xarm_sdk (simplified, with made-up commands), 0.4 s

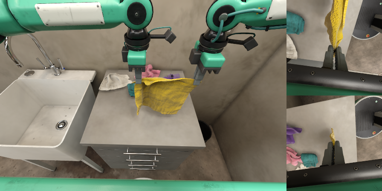R 462 -183 1166, -1 -1 -100, -100 1 1, 3. L 462 23 1171, -1 1 -100, -100 1 1, 6. Base. Camera 134 1 1457, 66 1 -75, 2 -100 0
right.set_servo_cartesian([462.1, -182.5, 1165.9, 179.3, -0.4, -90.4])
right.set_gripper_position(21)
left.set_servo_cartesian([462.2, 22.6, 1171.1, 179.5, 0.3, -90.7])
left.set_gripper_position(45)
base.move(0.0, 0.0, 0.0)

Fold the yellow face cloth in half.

right.set_servo_cartesian([385.8, -199.1, 1151.9, 166.4, -0.3, -90.4])
right.set_gripper_position(0)
left.set_servo_cartesian([386.2, 8.6, 1156.2, 166.5, 0.5, -91.0])
left.set_gripper_position(35)
